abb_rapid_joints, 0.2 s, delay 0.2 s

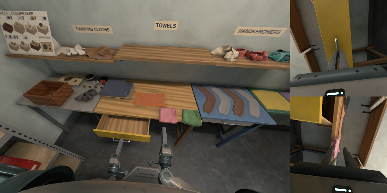R joints -9 26 -63 117 -80 -66 -2, 421 -93 821, 99 -1 -11, 11 0 99, 40. L joints -8 37 -72 97 -91 -73 31, 368 217 694, 100 0 -9, -9 0 -100, 10. Torso joints 764. Base. Camera 131 9 1488, 67 7 -74, 10 -100 0
T_ROB_R: MoveAbsJ [-8.9,25.6,-63.0,116.7,-80.2,-66.2,-2.4], vmax, fine, tool0;
T_ROB_R: g_MoveTo 39.7;
T_ROB_L: MoveAbsJ [-8.0,37.5,-71.5,96.5,-90.6,-73.1,31.4], vmax, fine, tool0;
T_ROB_L: g_MoveTo 9.7;
Set_torso [763.6];
Set_base [0.0,0.0,0.0];

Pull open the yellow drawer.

T_ROB_L: MoveAbsJ [-10.3,37.7,-72.2,96.9,-92.5,-74.9,31.5], vmax, fine, tool0;
T_ROB_L: g_MoveTo 0.1;
Set_base [0.0,-0.1,0.0];
